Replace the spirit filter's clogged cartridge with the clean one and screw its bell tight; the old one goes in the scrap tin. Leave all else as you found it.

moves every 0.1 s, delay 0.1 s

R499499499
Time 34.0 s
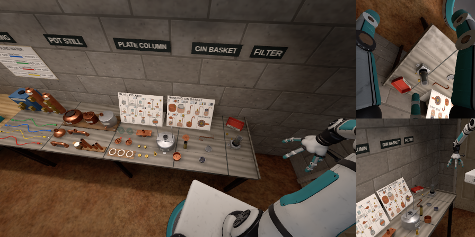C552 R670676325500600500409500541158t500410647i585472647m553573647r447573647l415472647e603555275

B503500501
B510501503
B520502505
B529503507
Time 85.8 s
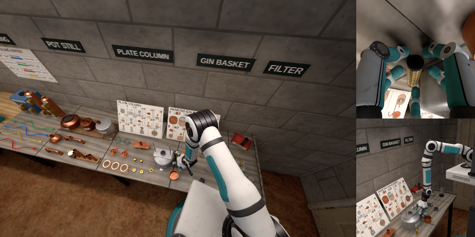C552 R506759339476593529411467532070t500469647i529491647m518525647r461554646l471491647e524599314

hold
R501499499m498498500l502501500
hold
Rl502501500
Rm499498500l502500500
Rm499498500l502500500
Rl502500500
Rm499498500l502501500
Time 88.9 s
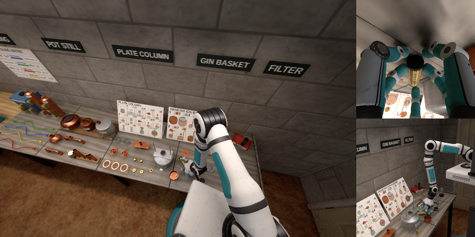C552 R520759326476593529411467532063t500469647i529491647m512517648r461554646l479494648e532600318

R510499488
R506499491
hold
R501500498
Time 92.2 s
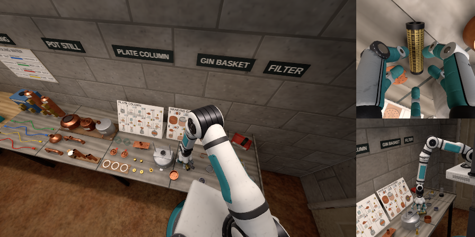C552 R515753338500600500410500543070t500469647i529491647m518525646r461554646l471490646e526592313

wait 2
Rt500496499i502499499r503495500
hold
Rt500495500i503499500r504495500
Rt500494500i504499500r504495500
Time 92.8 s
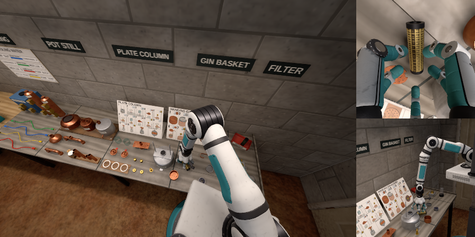C552 R515753338500600500410500543069t500466646i531490646m518525646r463551646l471490646e526592313

Rt500493501i504499501r504495500
Rt500493500i504499500
Rt500493500i504499500r503496500
Rt500493500i504499500r503496500
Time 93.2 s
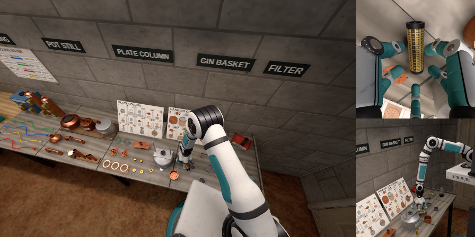C552 R515753338500600500410500543070t500458647i535489646m518525646r467546646l471490646e526592313

Rt500493500i504498500
Rt500493500i504498500r502497500
Rt500494500i505498500r502497500
Ri505499500r502497500
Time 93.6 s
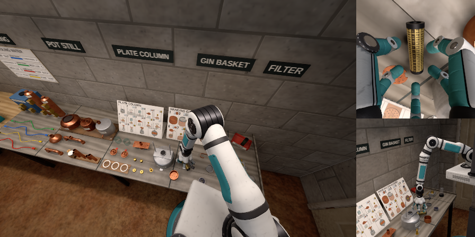C552 R515753338500600500410500543073t500449646i540487646m518525646r469542646l471490646e526592313

R500500499i505499500r502497500
R499501501500499500500i505499500r502497500
R497503502500498500500i505498500r502497500
R497506502500498500500i505498500r502497500
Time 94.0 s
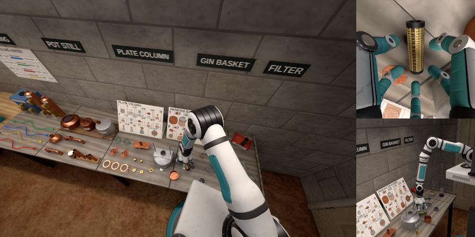C552 R515754339500600500409500542072t500447646i545486646m518525646r472539646l471490646e526593313

R497509502500498500500i504498500r502497500
R498511501r502497500
R499511500
R500509499
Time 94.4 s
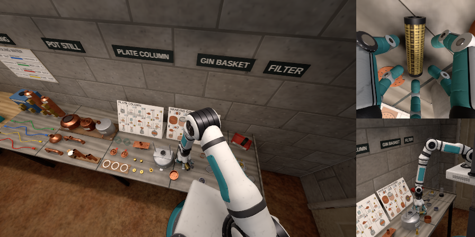C552 R514758340500600500408500540070t500447646i549484646m518525646r474536646l471490646e525597314

R501506499
R501503499
hold
hold
